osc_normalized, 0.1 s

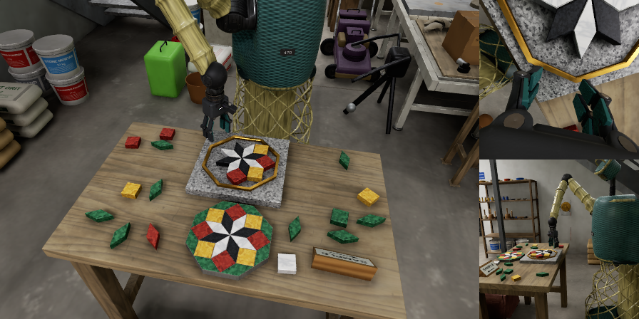R 500 -301 87, -1 0 -100, 62 -79 0, 68. Base. Camera 1458 -282 852, -72 5 -69, 6 100 1

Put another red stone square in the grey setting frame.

[-0.037, -0.085, -0.007, -0.001, -0.002, -0.105, -0.21, 0.000, 0.000, 0.000]
